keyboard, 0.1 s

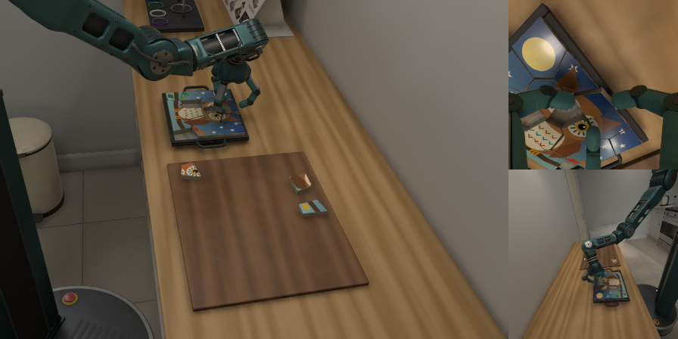R -11 773 1214, -1 100 0, 59 0 -81, 48, tips 0 -32 137, 28 16 137, -28 16 137. Base. Camera 809, 4 63 78, 100 -7 0

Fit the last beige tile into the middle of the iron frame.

> a1 f2 x1
